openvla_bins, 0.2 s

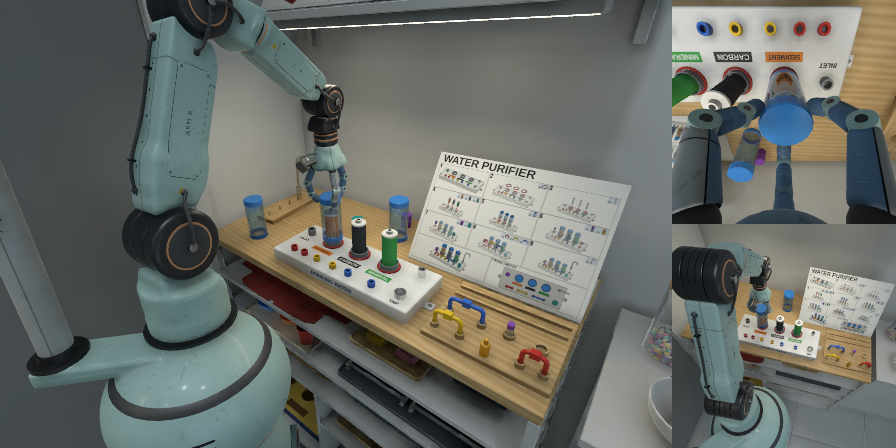R -16 -69 989, 6 87 49, -32 -45 84, 51, tips 0 -31 146, 30 18 146, -29 17 146. Base. Camera 591, -5 -88 -48

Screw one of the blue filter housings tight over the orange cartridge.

128 132 130 128 128 128 64 128 128 128 128 128 128 128 128 128 128 128 128
